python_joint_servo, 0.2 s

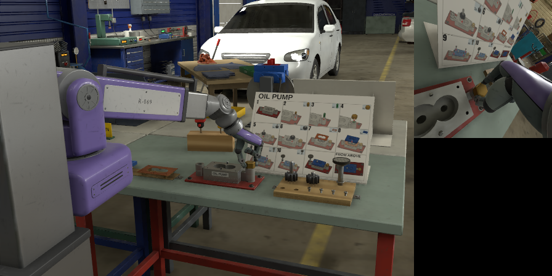R joints 20 77 77 -28 -50 50, 635 -266 71, 0 0 -100, 55 -84 0, 8, tips 14 28 122, 16 68 123, 7 33 70, -8 29 64, -17 31 57. Torso joints 659. Base. Camera -775 -639 563, 90 34 -27, 34 -94 -3
arm.servo_j([0.341, 1.342, 0.077, -0.493, -0.867, 0.881])
arm.gripper.move(0.008)
arm.move_thumb(0.014, 0.028, 0.122)
arm.move_index(0.016, 0.068, 0.123)
arm.move_middle(0.007, 0.033, 0.070)
arm.move_ring(-0.008, 0.029, 0.064)
arm.move_little(-0.017, 0.031, 0.057)
torso.move(0.659)
base.move(0.000, 0.000, 0.000)

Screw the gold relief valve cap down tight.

arm.servo_j([0.268, 1.359, 0.121, -0.652, -1.215, 1.450])
arm.gripper.move(0.000)
arm.move_thumb(0.018, 0.045, 0.116)
arm.move_index(0.018, 0.051, 0.119)
arm.move_middle(0.007, 0.033, 0.069)
arm.move_ring(-0.008, 0.029, 0.063)
arm.move_little(-0.016, 0.031, 0.058)
